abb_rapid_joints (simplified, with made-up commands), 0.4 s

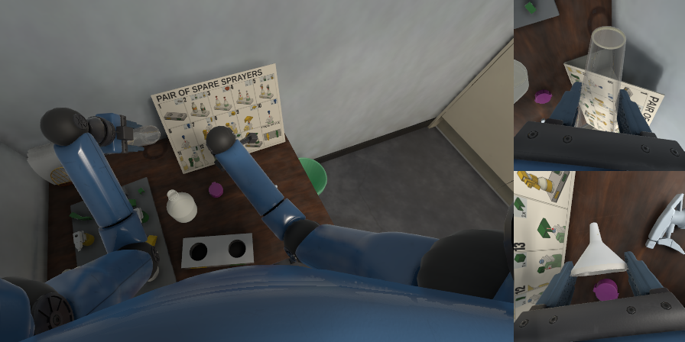R joints -34 19 87 -10 -99 -95, 513 31 92, 20 -8 -98, -78 -61 -10, 72. L joints 19 14 120 21 -109 -103, 545 296 251, 48 -20 -85, 87 -5 50, 52. Torso joints 683. Base. Camera 95 -6 830, 47 -5 -88, -10 -100 0
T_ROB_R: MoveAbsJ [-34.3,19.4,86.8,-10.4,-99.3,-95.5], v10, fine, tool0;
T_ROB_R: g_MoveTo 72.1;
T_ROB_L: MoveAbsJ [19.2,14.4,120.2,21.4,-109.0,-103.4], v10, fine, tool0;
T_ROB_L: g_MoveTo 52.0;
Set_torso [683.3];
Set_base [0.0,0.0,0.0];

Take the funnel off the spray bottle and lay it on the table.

T_ROB_R: MoveAbsJ [-35.4,20.6,76.1,-15.8,-93.6,-101.8], v150, fine, tool0;
T_ROB_R: g_MoveTo 66.9;
T_ROB_L: MoveAbsJ [19.2,14.4,120.3,21.5,-109.0,-103.4], v10, fine, tool0;
T_ROB_L: g_MoveTo 42.4;
